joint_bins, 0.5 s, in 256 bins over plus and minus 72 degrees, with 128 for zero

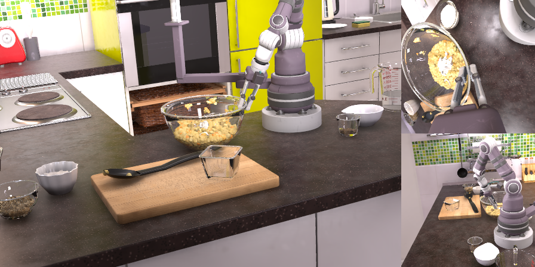R joints -41 24 -43 133 11 36 -36, 168 -83 105, -12 -42 -90, -50 81 -31, 8. Camera 1561 387 480, -88 -38 -29, -38 92 -7

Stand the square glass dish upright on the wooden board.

148 141 125 110 118 129 115 3
